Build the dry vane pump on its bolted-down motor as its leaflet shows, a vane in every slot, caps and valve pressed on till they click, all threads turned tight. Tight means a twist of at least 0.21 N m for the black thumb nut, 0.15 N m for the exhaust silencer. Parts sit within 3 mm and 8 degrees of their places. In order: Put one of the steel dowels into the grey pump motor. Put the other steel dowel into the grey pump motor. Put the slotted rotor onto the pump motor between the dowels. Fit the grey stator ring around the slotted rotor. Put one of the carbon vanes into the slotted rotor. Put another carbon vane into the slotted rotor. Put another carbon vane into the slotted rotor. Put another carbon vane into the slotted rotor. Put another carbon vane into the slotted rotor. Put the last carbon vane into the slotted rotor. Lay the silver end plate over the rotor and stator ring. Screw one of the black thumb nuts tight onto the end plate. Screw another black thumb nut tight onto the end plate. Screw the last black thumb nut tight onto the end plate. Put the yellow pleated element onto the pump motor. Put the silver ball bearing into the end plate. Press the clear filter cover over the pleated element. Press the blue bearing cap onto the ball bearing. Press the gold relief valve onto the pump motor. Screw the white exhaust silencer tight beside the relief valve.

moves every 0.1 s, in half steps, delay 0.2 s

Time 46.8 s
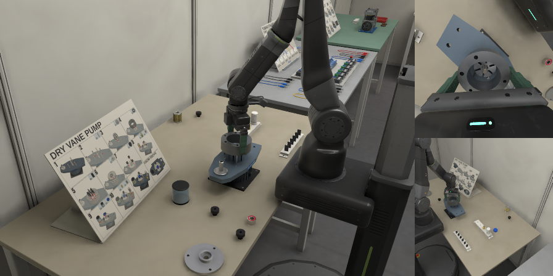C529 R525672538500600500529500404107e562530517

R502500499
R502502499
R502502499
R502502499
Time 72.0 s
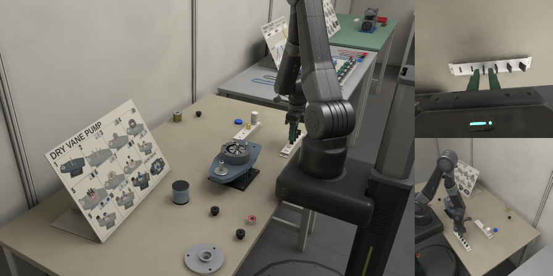C529 R588696593500600500550500586020e576547576

hold
R501498497500500500480
hold
hold
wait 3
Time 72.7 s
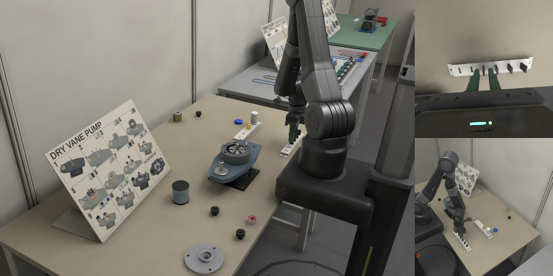C529 R588696593500600500550500586014e576547576

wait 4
R497498497
hold
hold
R499474496500500500500
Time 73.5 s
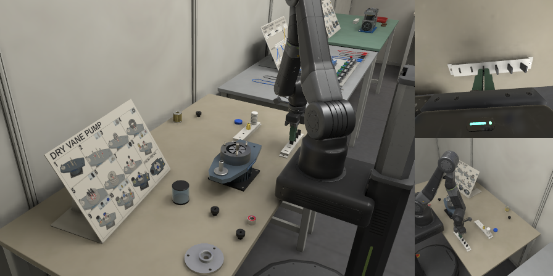C529 R588696593500600500550500586003e576547576

R490450491500498500500
R461436467500492500500
R432434443500484500500
R415438430500480500500
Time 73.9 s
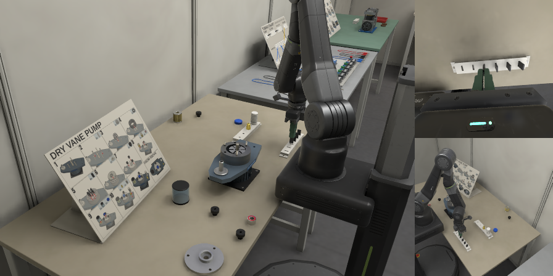C529 R586689591500600500549500587003e576540564

R412444427500480500500
R411446425499480503500
R409446425499480503500
R409446425499480503500
